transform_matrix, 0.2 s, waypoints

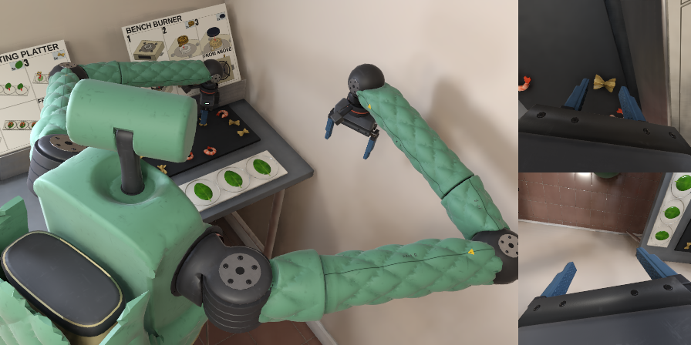R 679 -176 415, 0 0 -100, 0 100 0, 110. L 852 461 47, -7 8 -99, 78 62 0, 55. Base. Camera -382 -510 1365, 61 34 -71, 57 -81 10
right matrix: -1.000 0.000 -0.002 0.679 0.000 1.000 -0.003 -0.176 0.002 -0.003 -1.000 0.415; gripper: 0.110
left matrix: -0.618 0.784 -0.066 0.852 0.779 0.621 0.084 0.461 0.107 0.000 -0.994 0.047; gripper: 0.055
base: 0.000 0.000 0.000

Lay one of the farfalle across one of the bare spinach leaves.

right matrix: -1.000 0.000 0.000 0.679 0.000 1.000 -0.002 -0.176 0.000 -0.002 -1.000 0.415
left matrix: -0.608 0.792 -0.065 0.851 0.787 0.611 0.084 0.462 0.106 0.000 -0.994 0.033
